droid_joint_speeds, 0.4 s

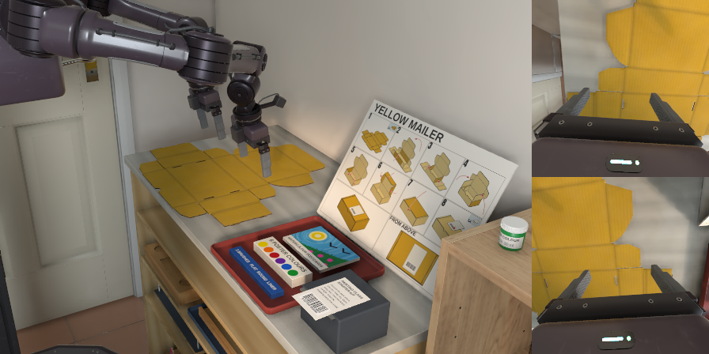R joints 77 32 -96 80 -66 -13 136, 561 -133 86, 17 7 -98, 1 -100 -7, 110. L joints 77 30 -95 79 -66 -14 136, 562 122 85, 17 -7 -98, -1 -100 7, 110. Torso joints 839. Base. Camera -124 -1415 748, 44 79 -44, 87 -49 0

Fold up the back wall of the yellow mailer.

[0.00, 0.00, 0.01, 0.00, -0.01, 0.00, 0.00, 0.00, 0.01, 0.01, 0.00, 0.02, -0.01, 0.00, 0.01, 0.00, -0.047, 0.000, 0.000, 0.000]
